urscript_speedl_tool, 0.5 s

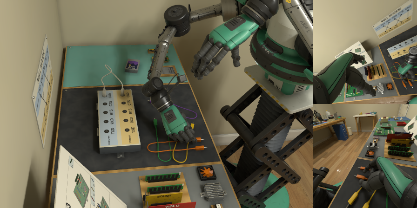R 179 779 806, 64 77 10, 15 0 -99, 13, tips 15 27 124, 15 67 125, 6 43 74, -10 40 66, -21 39 59. L 176 414 677, 0 100 0, 93 0 37, 96, tips 15 12 123, 21 -106 124, 4 -106 125, -13 -107 122, -28 -104 102. Base. Camera 1629, 4 63 78, 100 -7 0

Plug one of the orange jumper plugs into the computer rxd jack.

speedl(in_tool([-0.010, 0.001, 0.023, 0.00, 0.00, 0.00]), a=5) # right
rq_move(223) # right
set_thumb([0.000, 0.000, 0.000]) # right
set_index([0.000, -0.003, -0.001]) # right
set_middle([0.000, 0.000, 0.000]) # right
set_ring([0.000, 0.000, 0.000]) # right
set_little([0.000, 0.000, 0.000]) # right
speedl(in_tool([0.000, 0.000, 0.000, 0.00, 0.00, 0.00]), a=5) # left
rq_move(0) # left
set_thumb([0.000, 0.000, 0.000]) # left
set_index([0.000, 0.000, 0.000]) # left
set_middle([0.000, 0.000, 0.000]) # left
set_ring([0.000, 0.000, 0.000]) # left
set_little([0.000, 0.000, 0.000]) # left
set_base([0.000, 0.000, 0.000])
